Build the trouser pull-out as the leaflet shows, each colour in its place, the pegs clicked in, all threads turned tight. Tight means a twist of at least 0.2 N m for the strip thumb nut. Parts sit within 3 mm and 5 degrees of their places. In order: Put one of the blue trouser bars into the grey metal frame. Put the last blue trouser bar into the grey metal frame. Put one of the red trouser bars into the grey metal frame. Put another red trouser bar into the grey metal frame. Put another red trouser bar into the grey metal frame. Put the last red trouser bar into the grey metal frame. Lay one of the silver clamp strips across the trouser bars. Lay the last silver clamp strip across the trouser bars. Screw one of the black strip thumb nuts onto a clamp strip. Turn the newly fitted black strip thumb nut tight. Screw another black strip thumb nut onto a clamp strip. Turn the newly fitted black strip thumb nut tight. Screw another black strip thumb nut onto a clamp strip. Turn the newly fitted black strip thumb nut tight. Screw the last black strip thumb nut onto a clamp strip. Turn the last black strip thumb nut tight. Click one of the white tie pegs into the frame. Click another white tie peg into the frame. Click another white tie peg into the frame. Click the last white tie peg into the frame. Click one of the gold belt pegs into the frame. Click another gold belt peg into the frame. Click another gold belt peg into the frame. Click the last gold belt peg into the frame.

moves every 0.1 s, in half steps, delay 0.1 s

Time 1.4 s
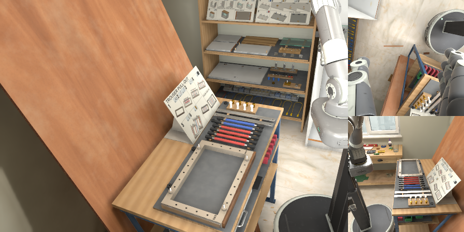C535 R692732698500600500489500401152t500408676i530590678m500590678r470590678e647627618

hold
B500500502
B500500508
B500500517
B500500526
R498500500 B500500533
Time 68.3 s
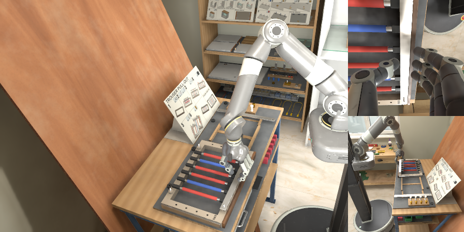C535 R533770518504600498586495450026t500474675i530523678m500523678r470523677e579634569

R528484608502536502500r500501501
R533498622502540502500
R532500626504542502500
R533500624504542502500
R533500624506540503500e559486527
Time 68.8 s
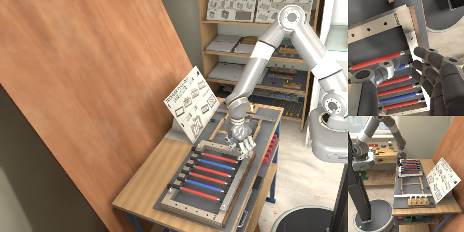C535 R541767552500600499560499420027t500474675i530524678m500524678r470524678e602624579

R534500626506542503500e554490524
R534500626506542501500
R532500626506542501500
R531500624506542501500
R532498626506542501500
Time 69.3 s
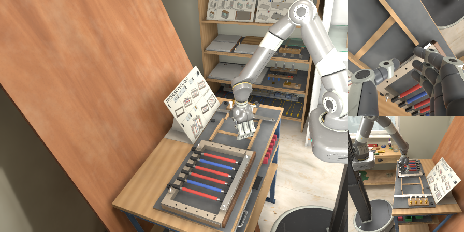C535 R550767584499600503527503404027t500474676i530524678m500524678r470524678e613622584

R532500626506542501500
R533500624506540501500
R532500626506540501500
R531500626506542501500e519520530
R531500624506542499500e514524534
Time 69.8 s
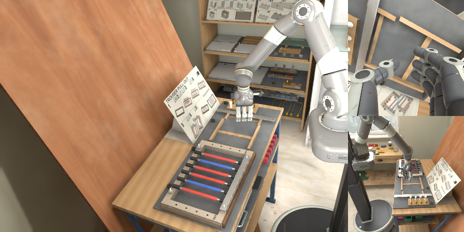C535 R559767619501600508488508401027t500474676i530524678m500524678r470524678e620624590

R529502618506540499500
R528506610506536499500
R521524585504528498500
R514542556504518498500
R507548527504510498500
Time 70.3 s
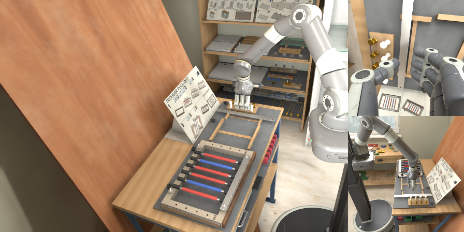C535 R566771648505599510456511411027t500474676i530524678m500524678r470524678e622633600

R501542508
R498524500
hold
R500500498
hold
